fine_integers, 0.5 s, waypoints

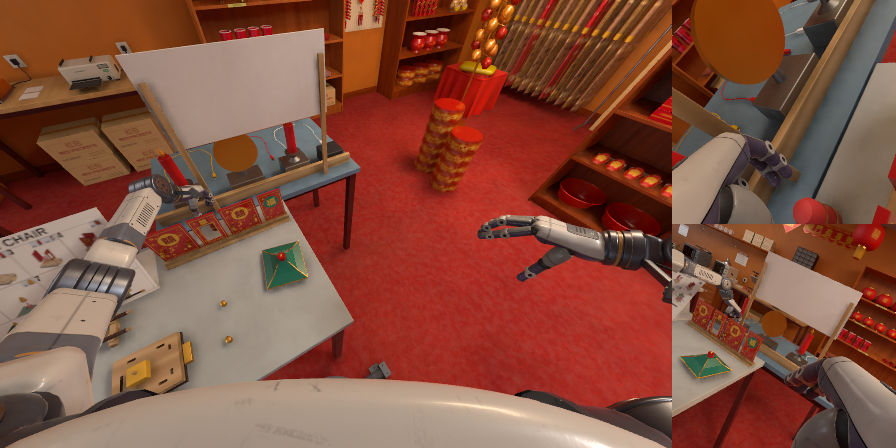R 370 -351 1118, 10 47 -88, 64 64 42, 96, tips 15 -12 123, 21 106 124, 4 106 125, -13 107 122, -28 104 102. L 690 490 907, 0 0 -100, -100 6 0, 52, tips 15 -13 124, 23 -81 125, 6 -80 125, -10 -40 66, -22 -39 59. Base. Head 0 51. Camera 126 0 1525, 63 0 -78, 0 -100 0
37003,-35098,111796,-10545,-27803,-7566,9600,1498,-1210,12304,2110,10573,12421,396,10640,12529,-1254,10678,12159,-2814,10442,10219,69007,48976,90710,21563,-22816,15,5203,1491,-1343,12426,2348,-8056,12544,641,-8036,12519,-1005,-4019,6568,-2158,-3939,5933,0,0,0,14,8947

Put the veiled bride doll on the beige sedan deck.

36979,-35094,111806,-10544,-27803,-7571,9600,1492,-1200,12307,2113,10562,12425,393,10631,12533,-1256,10666,12164,-2815,10434,10224,68817,49094,86400,21598,-22839,-30,5175,1497,-1357,12470,2346,-8073,12545,639,-7988,12540,-1009,-4015,6575,-2108,-3927,5952,5,-2,-1,16,8946
